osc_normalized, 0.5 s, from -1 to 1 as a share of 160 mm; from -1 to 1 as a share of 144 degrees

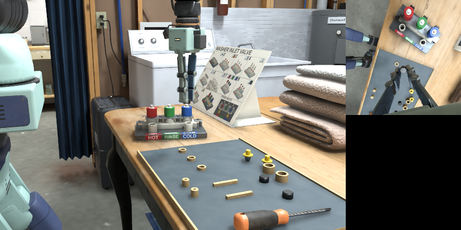R 477 133 925, 0 -1 -100, 78 62 -1, 20. Camera 160 -765 1112, 28 93 -25, 96 -29 0

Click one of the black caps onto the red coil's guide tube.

[-0.216, 0.697, -0.017, 0.001, 0.001, 0.049, 0.82]
